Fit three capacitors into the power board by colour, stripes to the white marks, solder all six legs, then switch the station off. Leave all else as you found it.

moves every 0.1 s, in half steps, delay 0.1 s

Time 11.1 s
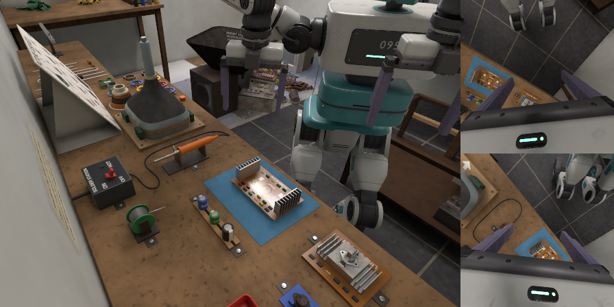C539 R514596414500600500598500479128e484529483 L590580369500600500598500479128e662525385

hold
B504500501
B516500505
B531500510
B545501515
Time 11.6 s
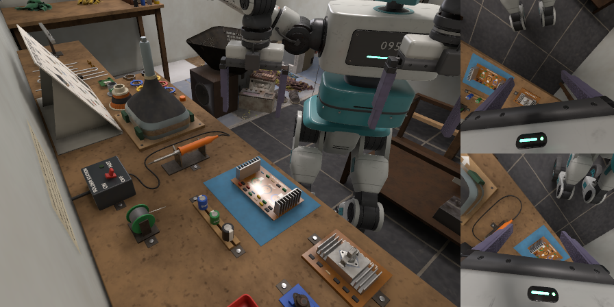C539 R514596409500600499598500480128e483529480 L590579365500600500598500480128e662525383

B553501518
B557501519
B555501518
B549501516
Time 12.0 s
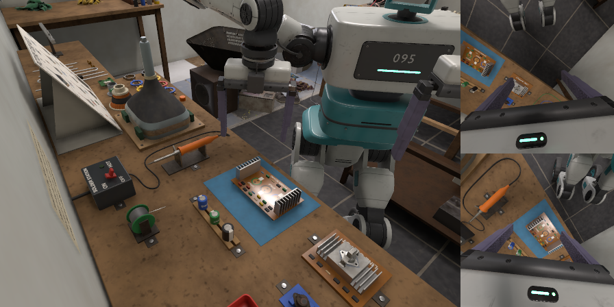C539 R514596380500600500599500486128e479529451 L592580340500600500599500486128e663525364

B538500513
B525500509
B510500503
B500500494
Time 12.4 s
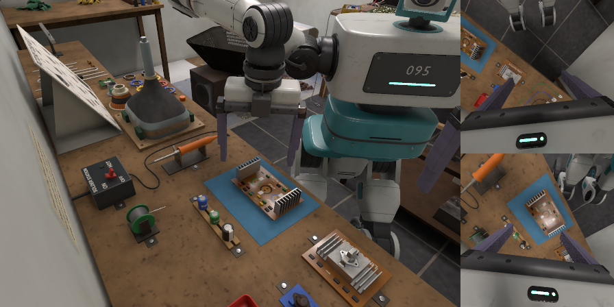C539 R514596362500600500599500489128e477529428 L594580324500600500599500489128e664525348

B498500482
B499500470
B500500459
R498500501 L498500501 B501500449
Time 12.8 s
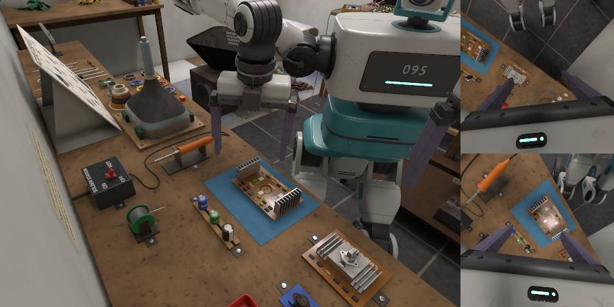C539 R510596369500600500598500483128e477529435 L587580327500600500598500483128e660525346

B501500441
R499500501 L497500500 B500500434
B500500428
B500500425
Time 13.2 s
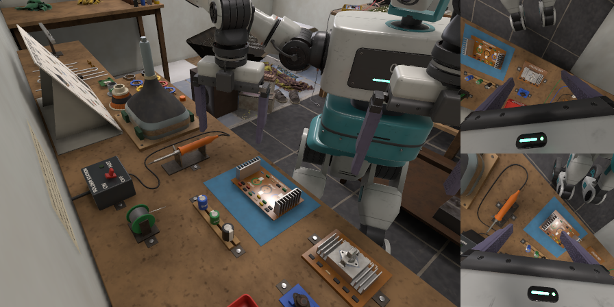C539 R499596389500600500593500464128e479529458 L566580332500600500593500465128e643525338

B500500424
B500500425
B500500427
B500500432
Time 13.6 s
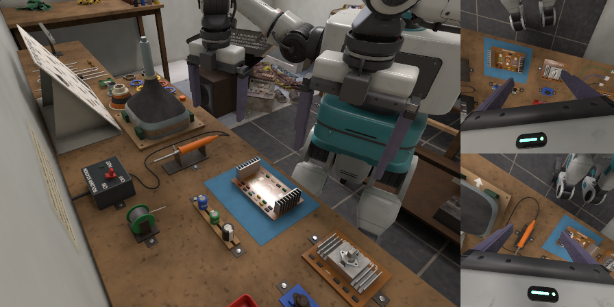C539 R491596415500600500583500444128e488529487 L544580345500600500583500444128e620525332

B500500439
B500500448
B500500458
B500500469
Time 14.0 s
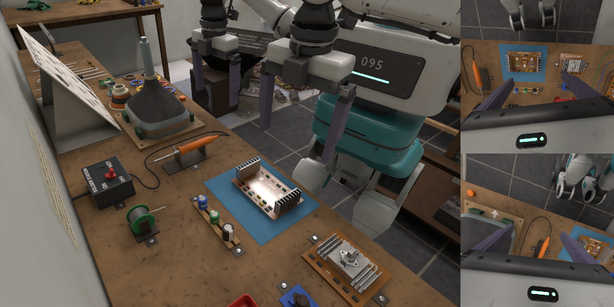C539 R490596436500600500571500430128e500529509 L529580358500600500571500430128e600525332

R501500498 L501500498 B500500480
hold
R500500498 L502500498
hold
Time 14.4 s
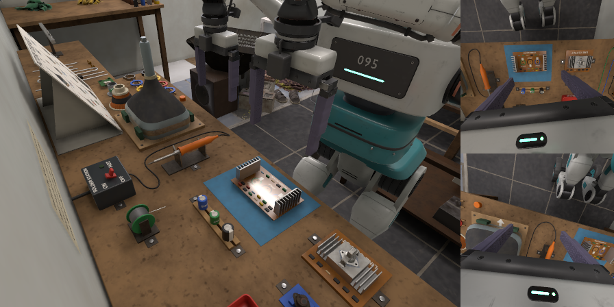C539 R490596442500600500568500427128e505529516 L525580361500600500568500427128e593525333

L500500500
hold
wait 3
R498500502500502500500
R497498503498504502500
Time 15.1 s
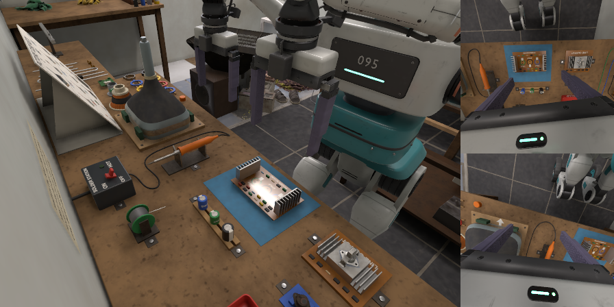C539 R490596442500600500568500427128e505529515 L525580361500600500568500427128e594525332

R495498505498504502500
R494498507498506502500e506506512
R492498508496508501500e511508517
R492498510493508503500e511512517
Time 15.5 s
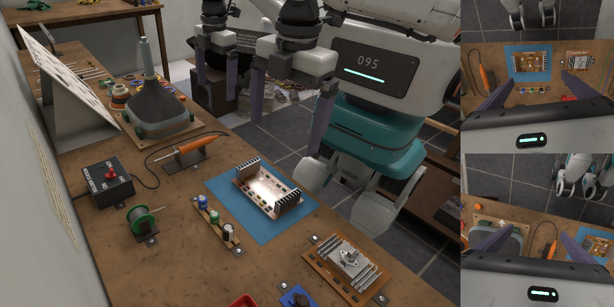C539 R489596443499600498565499424128e505530517 L525580361500600500568500427128e594525332

R492500510493508503500e510516521
R492500510493510503500e508518518
R492500508493512503500e508522520
R490500508491512502500e508526520
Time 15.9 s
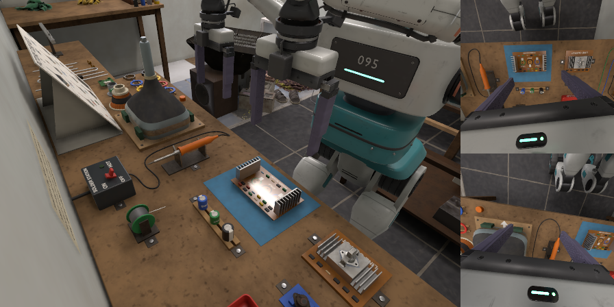C539 R487596445497600493559496419128e508534522 L525580361500600500568500427128e594525332

R492502506491510502500e508528520
R493502505491510502500e506530520
R494502501490512500500
R495504495490510500500
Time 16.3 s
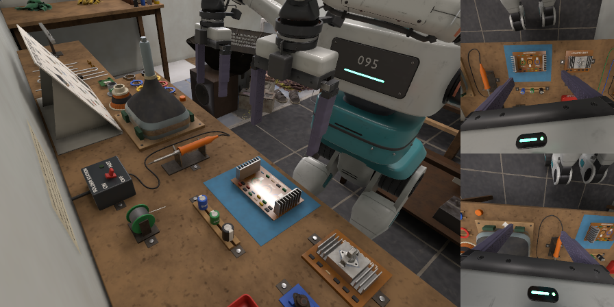C539 R485596446495599486552491415128e509541527 L525580361500600500568500427128e594525332

R495504493489508502500e497542512
R499504487487506501500e494548509
R500504482487506501500e491546504
R499502477489506502500e486540497
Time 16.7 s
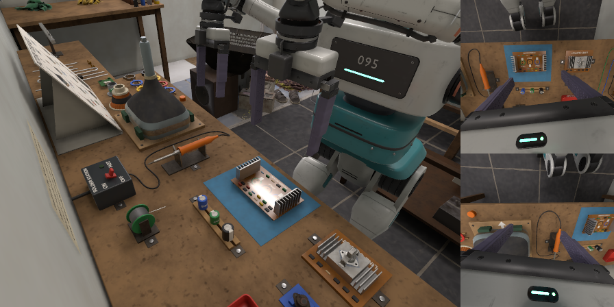C539 R484597444493597477547483413128e509549529 L525580361500600500568500427128e594525332

R500500473489502502500e483538492
R503498470489500502500e480536489
R504496466491500504500e479530485
R504494462491498504500e474524480
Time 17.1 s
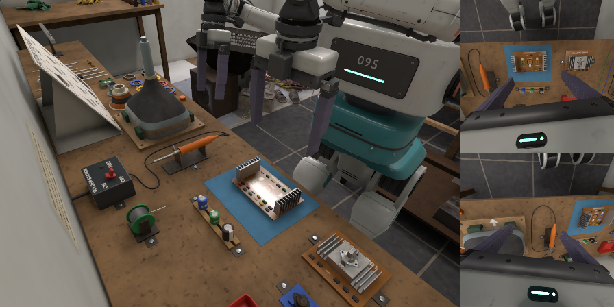C539 R485596438491595469546476414128e506558528 L525580361500600500568500427128e594525332

R507492461492498506500e475524476
R507488459492496506500e475518474
R507486459494496509500e476508472 Le500496500
R507484461495496511500e476500472 Le500498502
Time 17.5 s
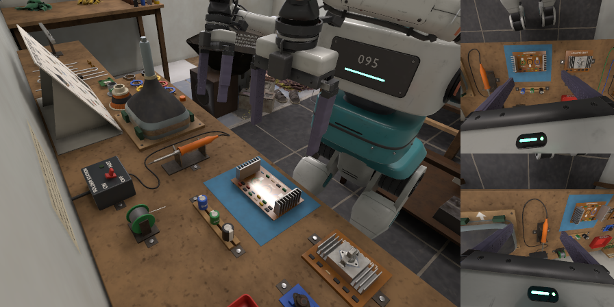C539 R486594429488592464549474417128e500563523 L525580361500600500568500427128e594525332

R507478459495494513500e474494468 Le499500504
R506476462497494514500e477490466
R506478466497496514500e480486469
R505478468499496514500e482476469
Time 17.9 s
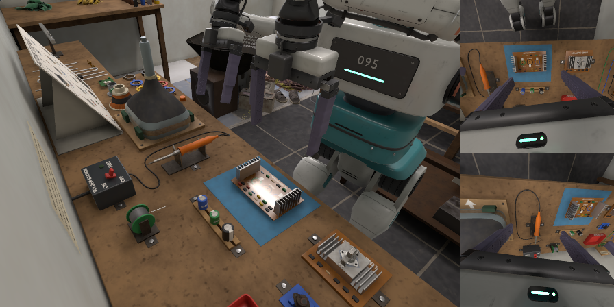C539 R487590421480590461554477419128e494562516 L525580361500600500568500427128e594525333

R502476472499496514500e486472472
R501474476498498516500e489470475
R500476480500498516500e490470479
R500476482500498516500e493470478
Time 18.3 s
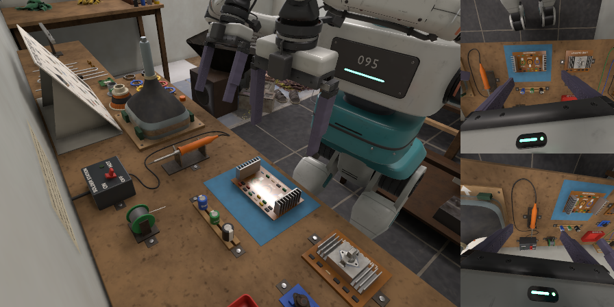C539 R488585415470587460558483420128e491556509 L525580361500600500568500427128e594525333

R499476485500500516500e496468481
R498478489501502515500e497470485
R498478491501502515500e501466488
R495480493501500515500e502470490
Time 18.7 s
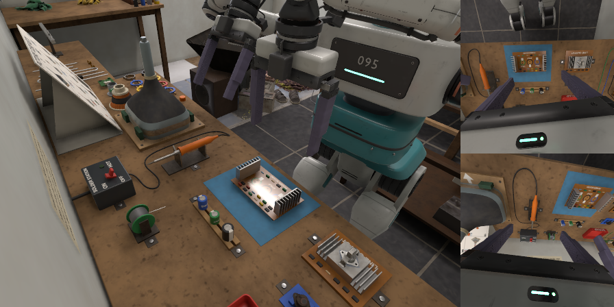C539 R488580412460583461559491420128e489549505 L526580361500600500568500427128e594525333

R495480495501500513500e504474493
R497484497500502510500e506476493
R497484497500502510500e503480495
R497486497500502508500e503482495
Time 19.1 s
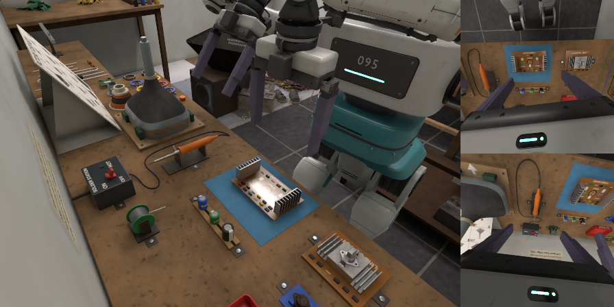C539 R487576411452579462559497420128e490543503 L525580361500600500568500427128e594525333

R496490499501502506500e503486497
R498494500501502504500e502488500
R498496500
R500498500500500502500
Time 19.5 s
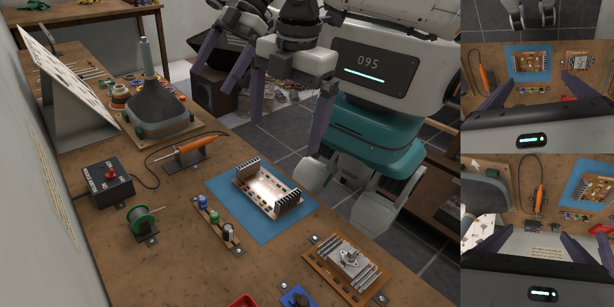C539 R486574411448577463558500419128e491540502 L525580361500600500568500427128e594525333

hold
hold
R498500500500500500460 L502500498500500500466
R491506494500500500460 L507502495502494500500
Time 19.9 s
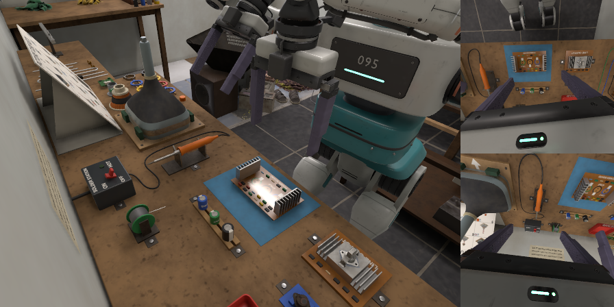C539 R486574411448577462558500419128e491539502 L526580361500600500568500427128e594525333

R482516488500500500460 L512506492506488499500
R465528474 L522510486511480498500
R449538462500500500460 L529514482515474497500
R440548456500500500460 L536516477519468498500
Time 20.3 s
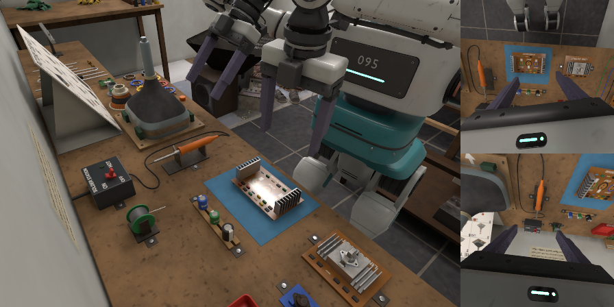C539 R480578406448577463558500419094e490541501 L529581359500600506576504435094e597526329

R433552452500500500460 L541518474521462499500
R429554449500500502460 L545518473523460497500
R429554449500498502460e487512468 L543518473523460497500
R429554449500498500474e487510466 L541518472523460497500
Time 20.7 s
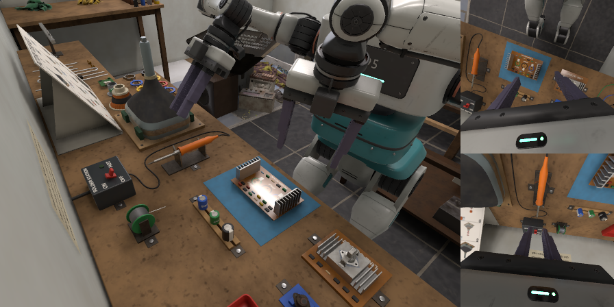C539 R466590396448577463558500419016e486545495 L538585353497598522591511461094e609531319

R429554449e486512462 L541518472521460499500
R430554447498500502500 L542518470521460499500
R428550447 L542518470521460497500
R428546447 L541518472523460497500
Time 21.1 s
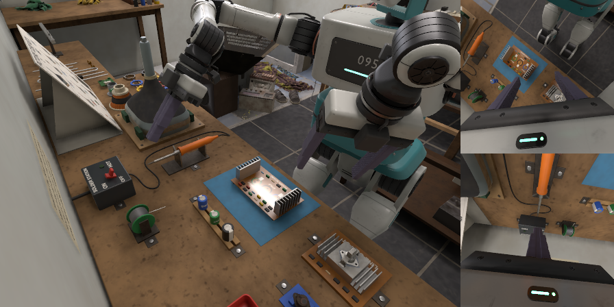C539 R450601385448577463559500419000e483548486 L547589347489593535599514493094e625537310

R428540447 L539516472523462497500
R439530453 L540516470521462497500
R449520462 L540518468521460499500
R465508474 L540518468521460499500
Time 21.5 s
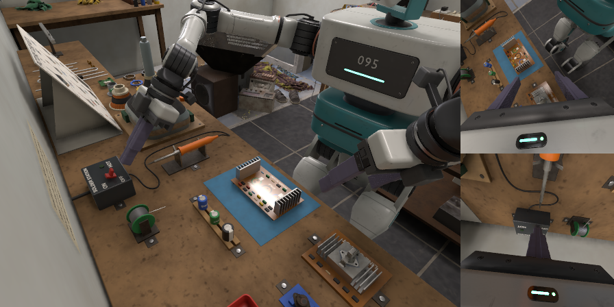C539 R436610374448577463559500419000e481551475 L556593340479586546596511525094e642545307

R477500483 L540516470521462497500
R483498486 L535514473519466496500
R483498486 L528512476517470498500
R481500485 L518510482513478499500
